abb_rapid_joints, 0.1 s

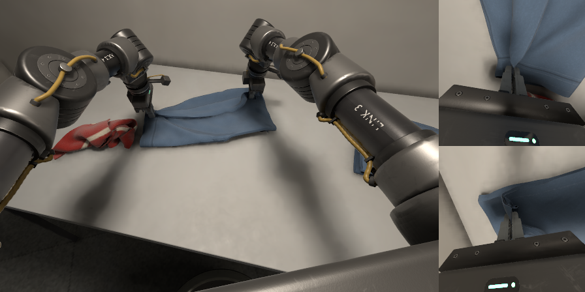R joints 90 2 -137 24 -52 33 45, 769 -255 30, 25 -1 -97, -96 10 -25, 4. L joints 92 -6 -136 31 -56 36 -136, 725 132 30, 13 -4 -99, -99 10 -13, 4. Torso joints 674. Base. Head -10 52. Camera 124 -13 563, 61 -11 -79, -17 -98 0
T_ROB_R: MoveAbsJ [90.0,2.3,-137.2,23.8,-52.2,33.2,45.4], vmax, fine, tool0;
T_ROB_R: g_MoveTo 3.8;
T_ROB_L: MoveAbsJ [92.4,-5.9,-135.8,30.6,-55.9,35.8,-135.6], vmax, fine, tool0;
T_ROB_L: g_MoveTo 4.4;
Set_torso [673.8];
Set_base [0.0,0.0,0.0];
Set_head [-10.1,52.0];

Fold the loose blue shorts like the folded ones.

T_ROB_R: MoveAbsJ [89.9,2.2,-137.5,23.6,-52.1,33.5,45.5], vmax, fine, tool0;
T_ROB_R: g_MoveTo 13.8;
T_ROB_L: MoveAbsJ [92.3,-6.0,-136.0,30.4,-55.8,36.0,-135.6], vmax, fine, tool0;
T_ROB_L: g_MoveTo 19.4;
